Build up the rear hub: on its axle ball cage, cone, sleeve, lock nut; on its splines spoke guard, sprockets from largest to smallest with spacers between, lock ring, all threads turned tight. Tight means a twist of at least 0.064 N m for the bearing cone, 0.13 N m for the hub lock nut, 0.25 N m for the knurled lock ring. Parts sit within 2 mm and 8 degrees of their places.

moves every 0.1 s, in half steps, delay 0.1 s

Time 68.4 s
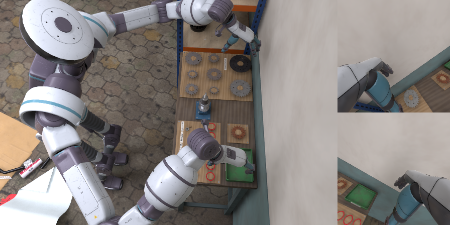C562 R551798352500600500599500487119t521486652i530630654m506630655e445792287 L574795489499600500401499514119t521513652i530370654m506370654e485804564

hold
L500500498498498500500
L498500496496496502500
L497500492492494501500
L495498489490490503500
L493498487488486503500
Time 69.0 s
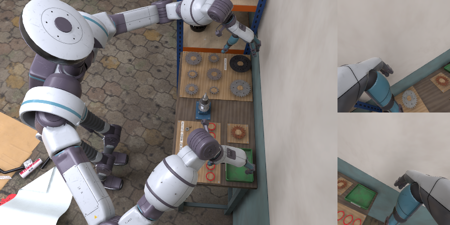C562 R551798352500600500599500487119t521486652i530630654m506630655e445792287 L574795488499600496401499511119t521513652i530370654m506370654e485805564

L492498485483482504500
L490500485481480504500
L490498485479480506500
L492496481479482506500
L494494479477484505500
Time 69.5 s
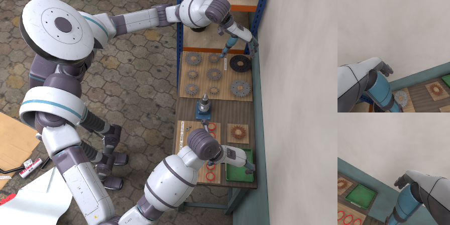C562 R551798352500600500599500487119t521486652i530630654m506630655e445792287 L571794483497598479400496494119t521514652i530370654m506370654e485809561

L497496477475484505500
L499494478475484505500
L499492476475486505500
L497492475475488505500
L496492479477490503500
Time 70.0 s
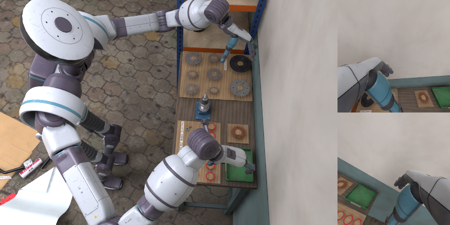C562 R551798352500600500599500487119t521486652i530630654m506630655e445792287 L571792476497590457402488482119t521514652i530370654m506370654e485815557

L496494481482494502500
L497494488484496500500
L497496492488496501500
L499498494
L498500496
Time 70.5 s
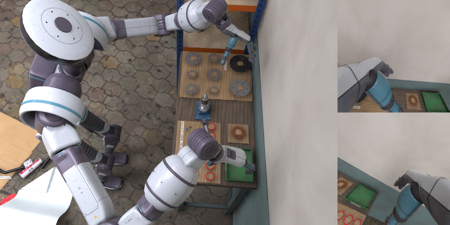C562 R551798352500600500599500487119t521486652i530630654m506630655e445792287 L570790471498583444404484479119t521514652i530370654m506370654e484820554

hold
hold
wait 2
Le504518480
hold
Le502514484
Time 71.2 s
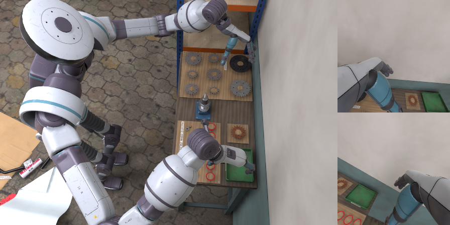C562 R551798352500600500599500487119t521486652i530630654m506630655e445792287 L570790471498583444404484479119t521514652i530370654m506370654e484821553

L502498500500500500500
L500500500
hold
hold
hold
L498498498496498502500
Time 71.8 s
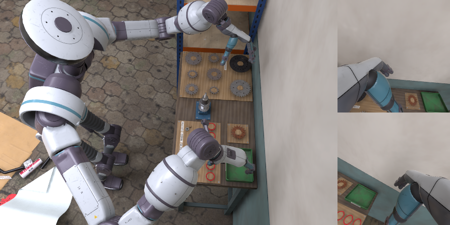C562 R551798352500600500599500487119t521486652i530630654m506630655e445792287 L570790471498583444404483479119t521514652i530370654m506370654e485823551

L495496493492498501500
L491494491486498500500
L485492490482496500500
L473486489478498501500
L457480491474502501500
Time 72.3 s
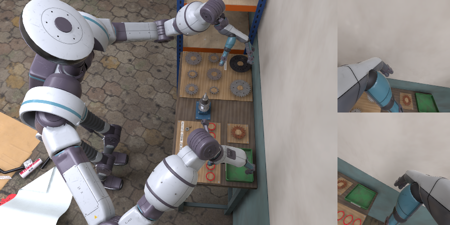C562 R551798352500600500599500487119t521486652i530630654m506630655e445792287 L566788468499574433404480479119t521514652i530370654m506370654e482828549

L438476497474506499500
L425474505474510497500
L418472513478512497500
L415472518482514498500
L415472520486516498500
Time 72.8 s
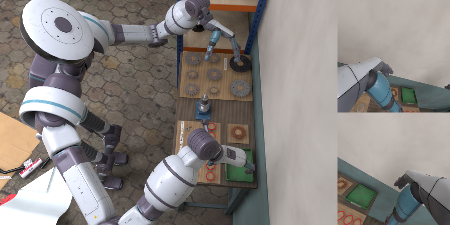C562 R551798352500600500599500487119t521486652i530630654m506630655e445792287 L549781469495560420403479490119t521514652i530370654m506370654e474836551

L415474520490516499500
L417472520492516499500e474514513
L417472520492516499500
L417472522492514501500e468496536
L417470522494514503500e461482558
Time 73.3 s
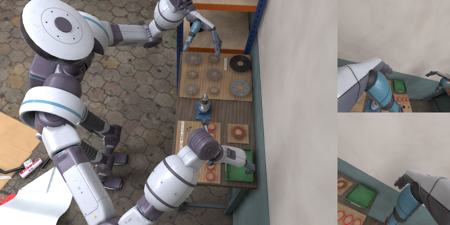C562 R551798352500600500599500487119t521486652i530630654m506630655e445792287 L526773474486553416402481504119t521514652i530370654m506370654e465841555

L417470524494514503500e466484546
L419470525494514503500e477494525
L421470525493514505500e484500514
L422466527493516505500e472486535
L422466529491518505500e460478550
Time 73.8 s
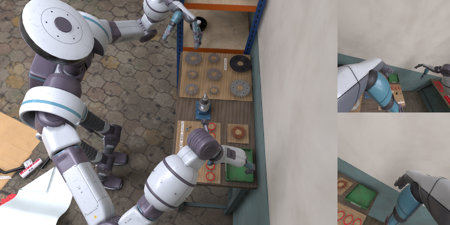C562 R551799352500600500599500487119t521486652i530630654m506630655e445792287 L502764481475546415404478517119t521514652i530370654m506370654e455838567

L422464533491518505500
L424464533491518505500
L428464534489518505500
L428466532489520505500e496506496
L426468532489520505500e501506494
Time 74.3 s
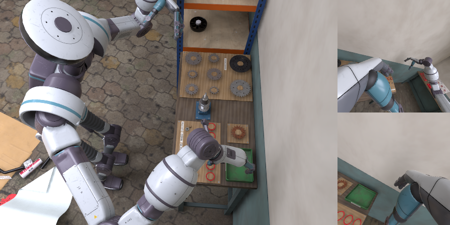C562 R551798352500600500599500487119t521486652i530630654m506630655e445792287 L483755489463539416408477531119t521514652i530370654m506370654e450836573

L426470530492518503500e500502498
L428474528494518501500e500502500
L435478523494516499500e500502498
L446486516494512499500e498504498
L461492509496510502500e498502498
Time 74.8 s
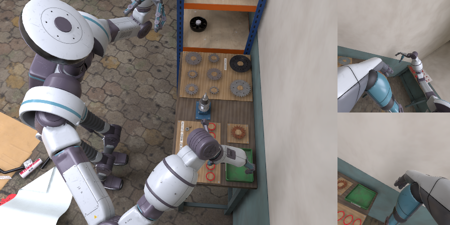C562 R551798352500600500599500487119t521486652i530630654m506630655e445792287 L464748496451533419413480544119t521514652i530370654m506370654e449837572

L473494507498508500500e500500500
L485496504e502498500
Le502498500
hold
hold
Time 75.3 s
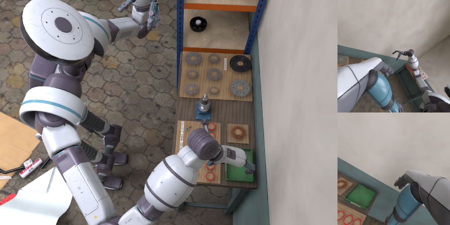C562 R551798352500600500599500487119t521486652i530630654m506630655e445792287 L458747497448532421415480548119t521514652i530370654m506370654e449838572

hold
Ri499500500m500492500
Ri496500500m500468494
Ri493500499m501438471
Ri493500499m502436445
hold
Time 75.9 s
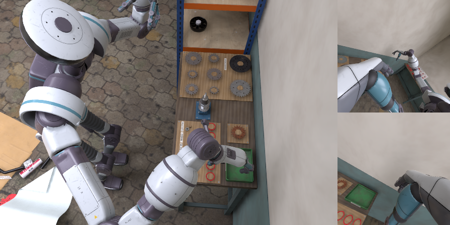C562 R551798352500600500599500487105t521486652i526629653m506596647e445792287 L459747497448532421415480548119t521514652i530370654m506370654e449838572

hold
Rm501497491
Rm501499493
hold
hold
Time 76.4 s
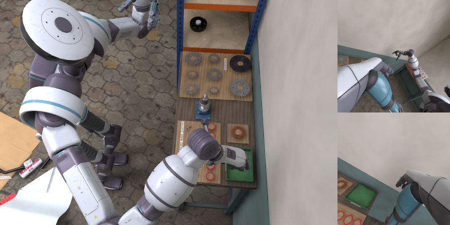C562 R551798352500600500599500487085t521486652i522629653m508555597e445792287 L459747497448532421415480548119t521514652i530370654m506370654e449838572

hold
hold
R500486500t500503501i500490502
R500472500t500506501i500487502
R500452500t500509501i500485501
R500438500t500510500i500488500
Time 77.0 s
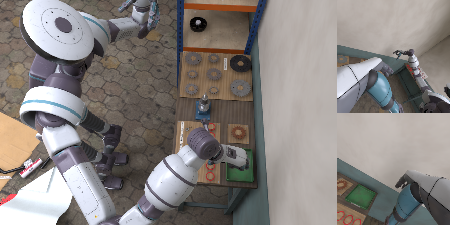C562 R551795352500600500599500487078t522489653i522621654m509555593e446790287 L459747497448532421415480548119t521514652i530370654m506370654e449838572

R500426500t500510500i500489500
R500426500t500511500i500490497
R500438500t500511500i500489491
R500454500t500511500i502490486
R500476500t500510495i502491484
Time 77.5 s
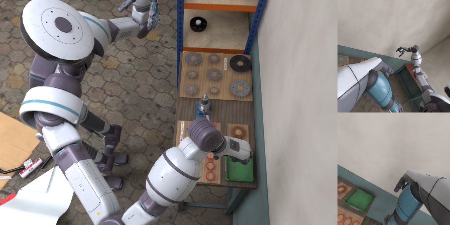C562 R551778352500600500599500487052t522505653i522601651m509555593e451782289 L458747497448532421415480548119t521514652i530370654m506370654e449838572

Rt501511487i502491489
Rt502511483i501495495
Rt502509485i501497499
Rt501508491i500496500
Rt500503496
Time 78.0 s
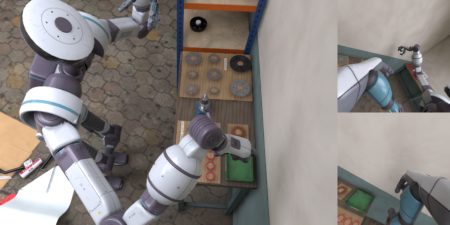C562 R551775352500600500599500487029t524523637i525589635m509555593e452781289 L459747497448532421415480548119t521514652i530370654m506370654e449838572

Rt500502499
Rt500501500i500499500
Rt500503500
Rt500501500i500499500
Rt500501500i500500499 B500504500
Ri500499500 B499510500
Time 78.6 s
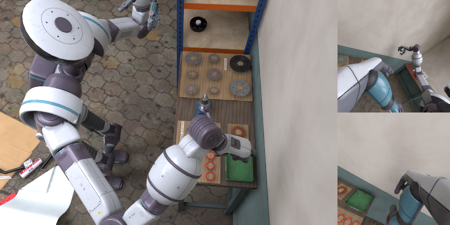C562 R551775352500600500599500487021t524528633i525586635m509555593e452781289 L459747497448532421415480548119t521514652i530370654m506370654e449838572

Rt500502500i500501500 B499517500
B498524500
B498529500
B498532499
B498534499
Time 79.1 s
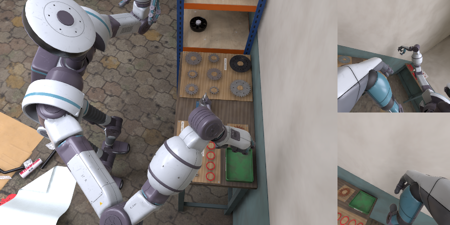C562 R551775364500600500599500487020t524530633i525586635m509555593e453781302 L459747508448532421415480548119t521514652i530370654m506370654e450838585

B497534500
B497533500
B498530500
B499525500
B499519500
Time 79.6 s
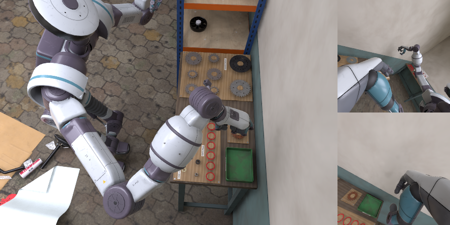C562 R552775380500600500599500487020t524530633i525586635m509555593e454781316 L460747524448532421415480548119t521514652i530370654m506370654e451838599

B499513500
hold
hold
hold
hold
